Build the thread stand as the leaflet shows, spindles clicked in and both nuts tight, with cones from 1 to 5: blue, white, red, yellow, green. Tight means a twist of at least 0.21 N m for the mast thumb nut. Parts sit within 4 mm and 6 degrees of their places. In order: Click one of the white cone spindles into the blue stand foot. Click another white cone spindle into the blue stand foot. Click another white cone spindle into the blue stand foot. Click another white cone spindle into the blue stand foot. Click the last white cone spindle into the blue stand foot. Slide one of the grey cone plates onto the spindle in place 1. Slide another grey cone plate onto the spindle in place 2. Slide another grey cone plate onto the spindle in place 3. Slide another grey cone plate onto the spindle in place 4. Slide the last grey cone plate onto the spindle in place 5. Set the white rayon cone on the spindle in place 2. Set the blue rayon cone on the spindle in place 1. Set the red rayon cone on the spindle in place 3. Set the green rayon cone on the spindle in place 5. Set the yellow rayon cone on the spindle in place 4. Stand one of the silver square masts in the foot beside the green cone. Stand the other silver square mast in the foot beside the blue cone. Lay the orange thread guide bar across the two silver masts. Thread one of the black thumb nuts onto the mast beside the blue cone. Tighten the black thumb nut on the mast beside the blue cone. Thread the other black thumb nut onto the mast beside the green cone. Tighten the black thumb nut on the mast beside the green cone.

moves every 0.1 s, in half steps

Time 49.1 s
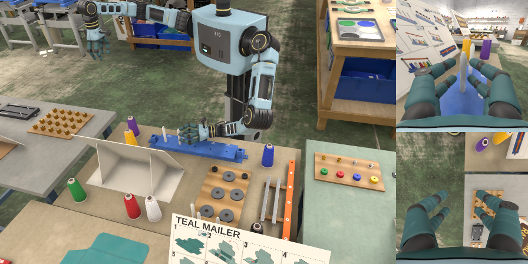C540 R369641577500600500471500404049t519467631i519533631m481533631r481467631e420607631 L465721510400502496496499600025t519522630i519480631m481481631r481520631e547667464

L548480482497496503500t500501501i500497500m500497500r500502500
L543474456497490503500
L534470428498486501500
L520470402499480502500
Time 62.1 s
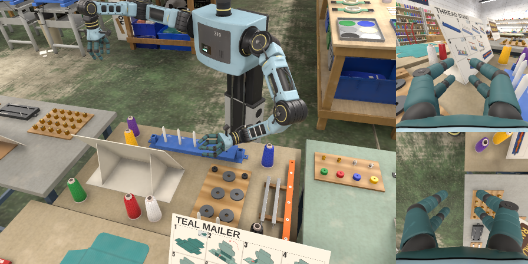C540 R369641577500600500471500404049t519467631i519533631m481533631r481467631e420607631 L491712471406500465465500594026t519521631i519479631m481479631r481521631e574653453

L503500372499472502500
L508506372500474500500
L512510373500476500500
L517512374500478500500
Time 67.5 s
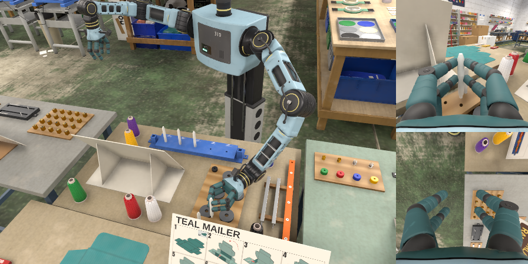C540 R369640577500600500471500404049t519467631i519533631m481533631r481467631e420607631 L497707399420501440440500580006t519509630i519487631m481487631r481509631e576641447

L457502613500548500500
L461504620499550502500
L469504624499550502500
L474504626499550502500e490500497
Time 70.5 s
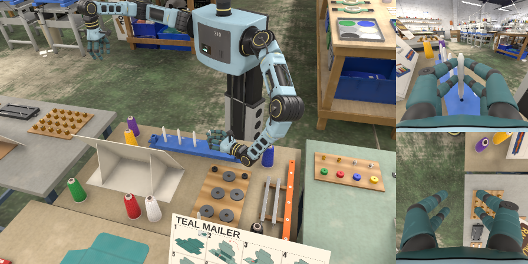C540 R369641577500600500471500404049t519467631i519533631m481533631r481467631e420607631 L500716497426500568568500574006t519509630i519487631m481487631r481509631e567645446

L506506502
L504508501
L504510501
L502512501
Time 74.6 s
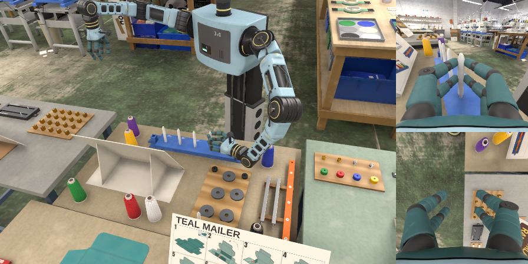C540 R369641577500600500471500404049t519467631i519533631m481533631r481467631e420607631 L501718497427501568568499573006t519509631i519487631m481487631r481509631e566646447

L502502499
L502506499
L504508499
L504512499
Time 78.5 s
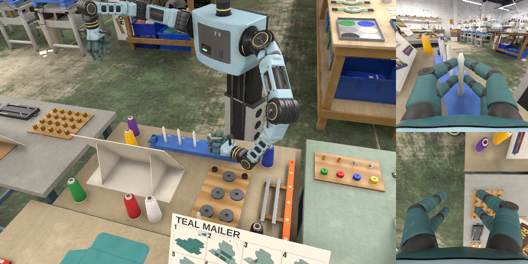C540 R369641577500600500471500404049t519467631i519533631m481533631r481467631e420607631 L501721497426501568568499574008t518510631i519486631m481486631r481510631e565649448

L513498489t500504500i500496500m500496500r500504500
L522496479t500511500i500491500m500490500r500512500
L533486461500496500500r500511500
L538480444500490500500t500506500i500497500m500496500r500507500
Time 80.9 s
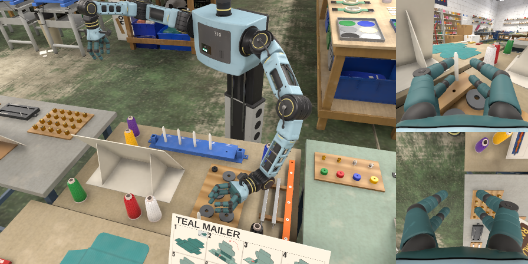C540 R369640577500600500471500404049t519467631i519533631m481533631r481467631e420607631 L500717402412500452452500588026t518521631i519479631m481479631r481521631e573647449

L470524465501486498500
L475516479
hold
L492504498500498500500
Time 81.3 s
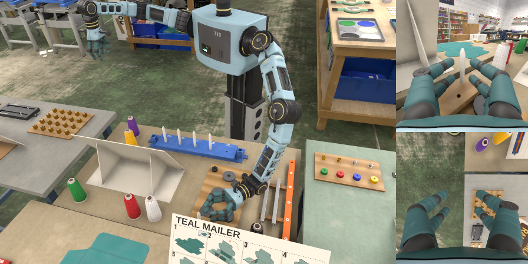C540 R369640577500600500471500404049t519467631i519533631m481533631r481467631e420607631 L495720397415501447447500585026t518521631i519479631m481479631r481521631e567652450

hold
hold
L502498501
L500498500
L491498495
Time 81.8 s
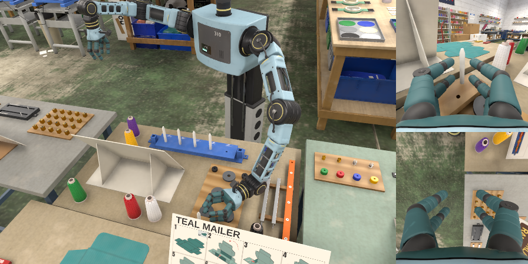C540 R369640577500600500471500404049t519467631i519533631m481533631r481467631e420607631 L495720397416500446446500584026t518521631i519479631m481479631r481521631e567652451

L480500488
L470500481
L462500479
L466500480
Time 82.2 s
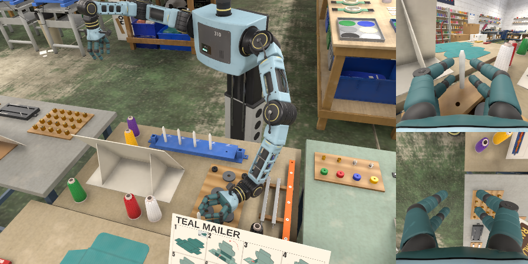C540 R369640577500600500471500404049t519467631i519533631m481533631r481467631e420607631 L490720394415500447447500585026t518521631i519479631m481479631r481521631e562654451

L475500485t500496500i500505500m500505500r500494500
L488500492
Lt500496500i500505500
Lt500496500i500506500m500505500r500494500
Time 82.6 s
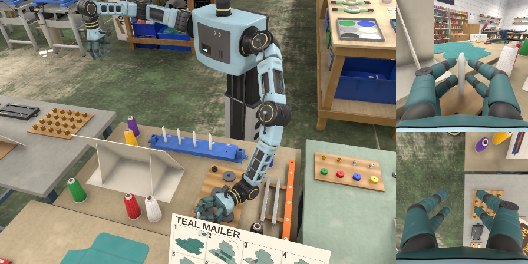C540 R369641577500600500471500404049t519467631i519533631m481533631r481467631e420607631 L487721392415500447447500585018t518517631i519483631m481483631r481516631e559655452

Lt500496500i500505500m500505500r500494500
Lt500496500i500505500r500494500
Lt500496500i500506500m500505500r500497500
Lt500499500i500502499m500501500r500498499
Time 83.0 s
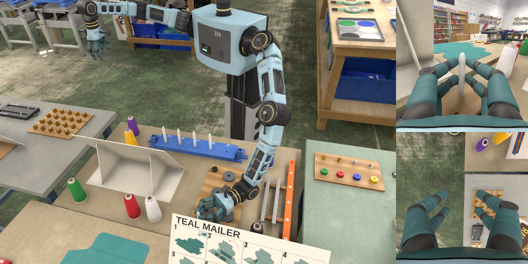C540 R369640577500600500471500404049t519467631i519533631m481533631r481467631e420607631 L487721392416501447447500584010t518514631i519487632m481486631r481513632e559655452

Lt500491496i500515493m500514494r500484493
Lt500482491i500528484m500527485r500471483
Lt500476487i500536476m500535477r500463475
Lt500478487
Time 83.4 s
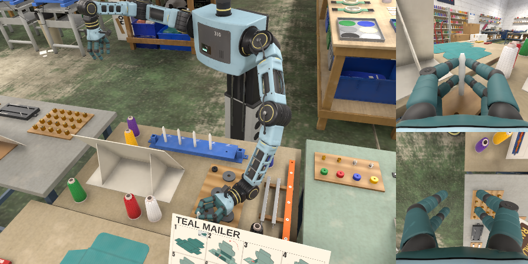C540 R369640577500600500471500404049t519467631i519533631m481533631r481467631e420607631 L487721392416501447447500584006t518511630i519489631m481488631r481511631e559655452

L502496501r500465476
L502486501t500479488
L502472501
L504456501
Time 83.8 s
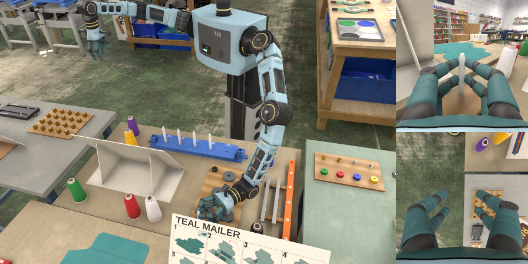C540 R369641577500600500471500404049t519467631i519533631m481533631r481467631e420607631 L487719392416501446446500584006t518511629i519489631m481488631r481511631e561653451

L505442503499500502500
L507438504e540448476
L509444506
L509462505
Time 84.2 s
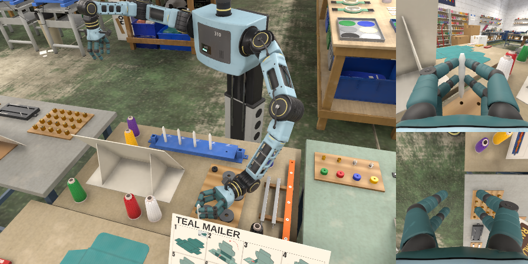C540 R369640577500600500471500404049t519467631i519533631m481533631r481467631e420607631 L488709392416500446446500584006t518511629i519489631m481488631r481511631e568645447

hold
hold
hold
hold
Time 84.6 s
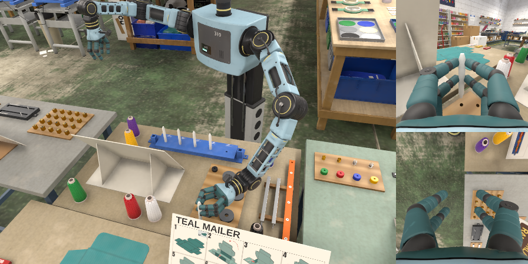C540 R369640577500600500471500404049t519467631i519533631m481533631r481467631e420607631 L488707393416500446446500584006t518511629i519489631m481488631r481511631e570643446

B499499500
B492496500
L501498502 B479489500
B465481500
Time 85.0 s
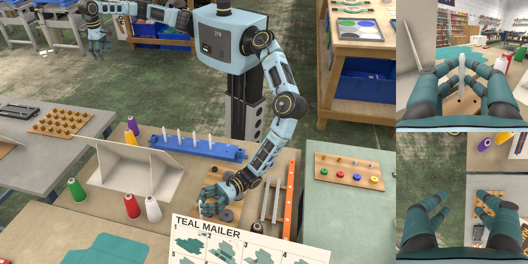C540 R371641581500600501471501404049t519467631i519533631m481533631r481467631e422607635 L490708397416500446446499584006t518511629i519489631m481488631r481511631e571643450

B456476501
B453474501
B457477500
B467482500
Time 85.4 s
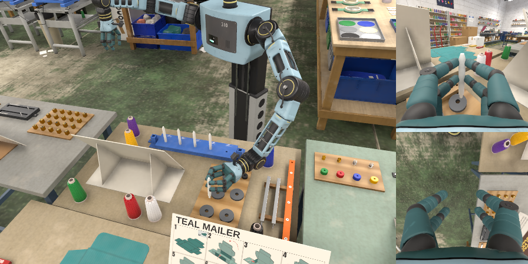C540 R379640605500600499471499404049t519467631i519533631m481533631r481467631e428607655 L498706420416499446446500584006t518511629i519489631m481488631r481511631e578643470

B482490500
Lt500480490i500535476m500534477
hold
hold
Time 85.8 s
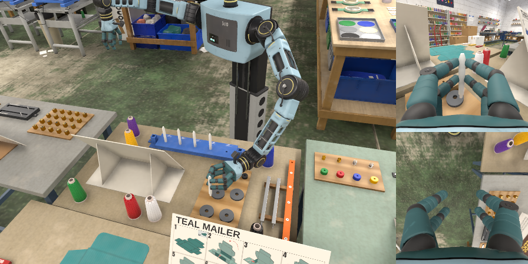C540 R379641605500600500471500404049t519467631i519533631m481533631r481467631e429606659 L498708420416500446446500584006t518511630i519489631m481488631r481511631e579643475

hold
hold
hold
hold
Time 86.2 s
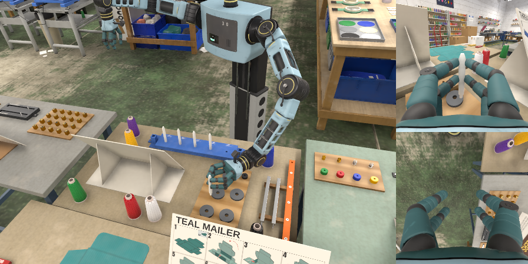C540 R379640606500600500471500404049t519467631i519533631m481533631r481467631e430607659 L498707422416500446446500584006t518511630i519489631m481488631r481511631e580643475

hold
hold
hold
hold
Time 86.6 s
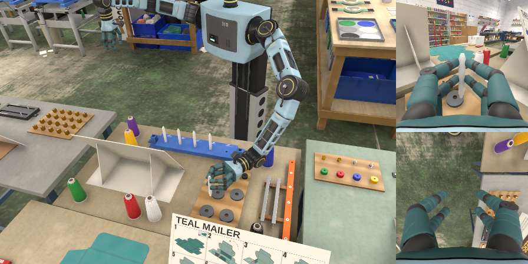C540 R379641605500600500471500404049t519467631i519533631m481533631r481467631e430607659 L498707421416500446446500584006t518511630i519489631m481488631r481511631e579643475

L502496507
L498490524
L494484546
L492478576500502500500
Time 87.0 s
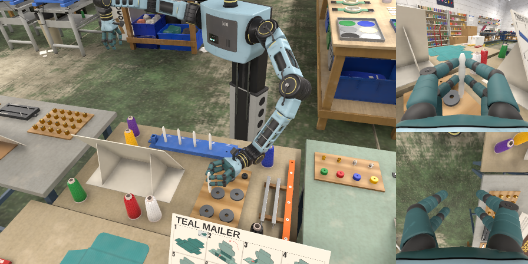C540 R379641605500600500471500404049t519467631i519533631m481533631r481467631e430607659 L497705426416500446446500584006t518511630i519489631m481488631r481511631e581642474

L492474599
L496476615500506500500
L502482623500506500500
L510492625499508502500
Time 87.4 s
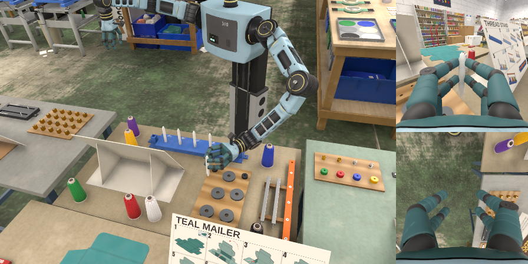C540 R379640606500600500471500404049t519467631i519533631m481533631r481467631e430607659 L496702445415501448448500585006t518511630i519489631m481488631r481511631e588639475

L517502623499508502500
L528512619499510502500
L539518618499512502500e510512509
L552524614499512502500
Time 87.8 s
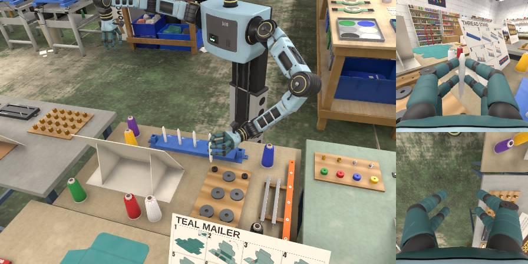C540 R379641606500600500471500404049t519467631i519533631m481533631r481467631e430607659 L501704466412500452452500588006t518511630i519489631m481488630r481511631e591641477

L560526609499510502500
L567526605499508502500
L570524602499508502500
L569524589
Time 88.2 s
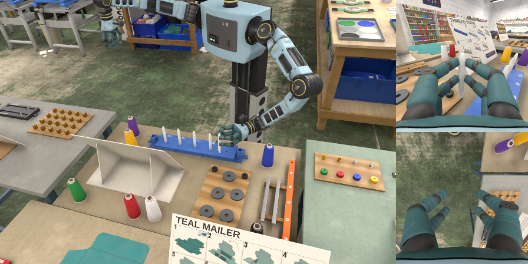C540 R379640606500600500471500404049t519467631i519533631m481533631r481467631e430607659 L512708484410500456456500590006t518511630i519489631m481488630r481511631e594644480

L561524574500506500500
L542526551
L525526530
L512526516e484522506
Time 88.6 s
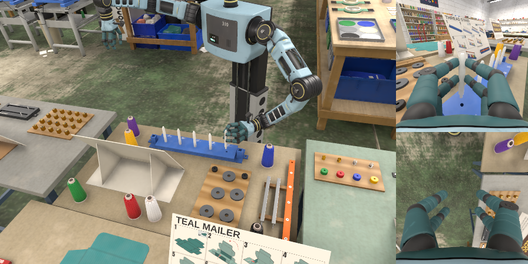C540 R379640606500600500471500404049t519467631i519533631m481533631r481467631e430607659 L519712492409500458458500591006t518511630i519489631m481488631r481511631e595648482

L507522506
L503514503
hold
L502502501
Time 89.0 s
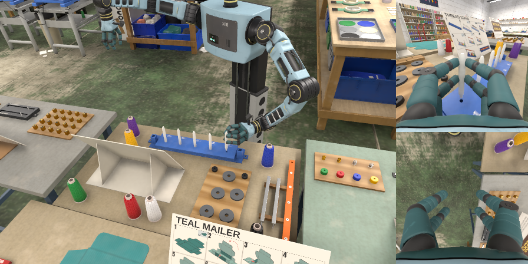C540 R379641606500600500471500404049t519467631i519533631m481533631r481467631e430607659 L519715493409500458458500591006t518511630i519489631m481488630r481511631e593650483

hold
hold
L502502501
L502504501
L504506501502500499500
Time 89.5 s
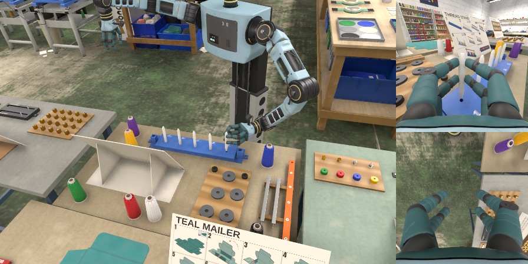C540 R379641606500600500471500404049t519467631i519533631m481533631r481467631e430607659 L519715493409500458458500591006t518511630i519489631m481488630r481511631e592650483

L504508501504500499500
L504508501
L502510501502500499500
L502512501
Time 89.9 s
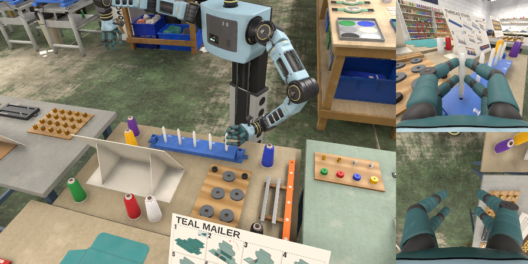C540 R379640606500600500471500404049t519467631i519533631m481533631r481467631e430607659 L520717493409502458458498591006t518511630i519489631m481488630r481511631e592651483

L502512501
L502512501
L502512499
L502512501
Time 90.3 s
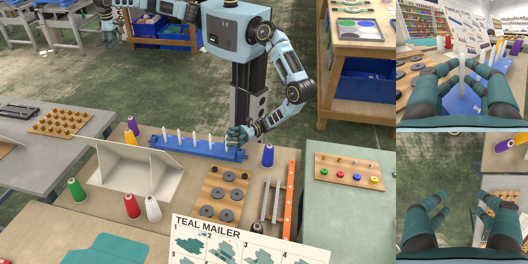C540 R379641606500600500471500404049t519467631i519533631m481533631r481467631e430607659 L520719492409502458458498591006t518511630i519489631m481488630r481511631e591652484

L502512501
L502512501
L502510501
L502508501
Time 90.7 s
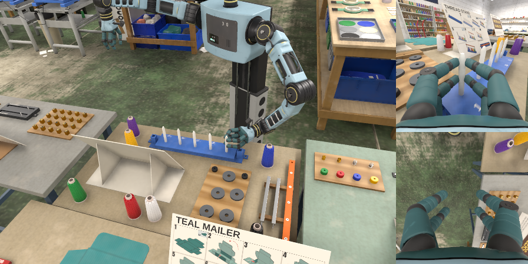C540 R379640606500600500471500404049t519467631i519533631m481533631r481467631e430607659 L520721493409502458458498591006t518511630i519489631m481488630r481511631e590653484

L502500501
hold
hold
hold
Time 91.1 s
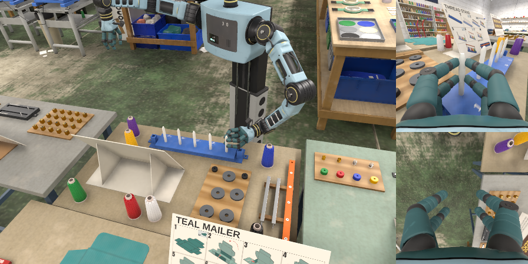C540 R379641606500600500471500404049t519467631i519533631m481533631r481467631e429607659 L519721492409502458458498591006t518511630i519489631m481488630r481511631e591653484

hold
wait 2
L502504501
L502508501
L502512501
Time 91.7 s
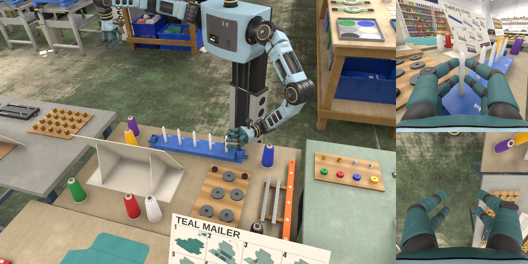C540 R379640606500600500471500404049t519467631i519533631m481533631r481467631e430607659 L519721493409502458458498591006t518511630i519489631m481488630r481511631e590654485

L502516501t500481490i500535475m500535476
L502520499
L502500499500500500500t500479488i500534477m500534478
L502500499501500498500
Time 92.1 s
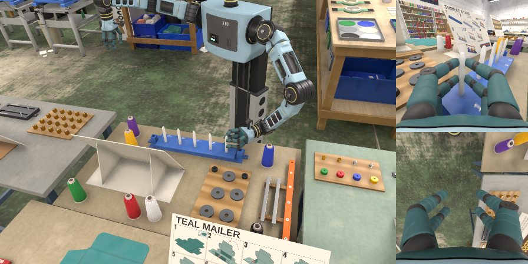C540 R379640606500600500471500404049t519467631i519533631m481533631r481467631e429607659 L519721493409501458458499591006t519511630i519489631m481488630r481511631e590654485

hold
hold
hold
hold
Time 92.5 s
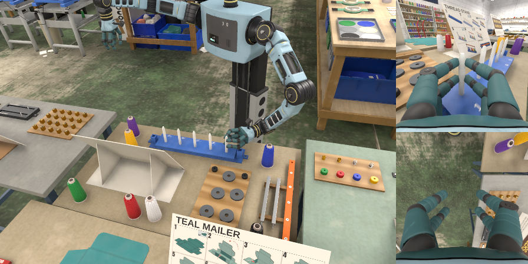C540 R379641606500600500471500404049t519467631i519533631m481533631r481467631e429607659 L519721492409502458458499591006t519511629i519489631m481488630r481511631e590654485

L502500501
hold
hold
hold
hold
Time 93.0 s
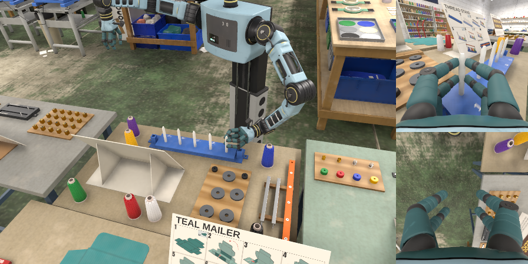C540 R379640606500600500471500404049t519467631i519533631m481533631r481467631e429607659 L519721493409502458458499591006t519511629i519489631m481488631r481511631e591654485

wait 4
Lt500487494i500523488m500522489r500477488
L502502501t500498499i500504498m500504498r500496498
Lt500502500i500498500m500498500r500502500
L504502501t500503500i500496500m500496500r500504500
L513498506t500508500i500491500m500492500r500510500
L526496511498500499500t500510501i500490500m500491500r500511500
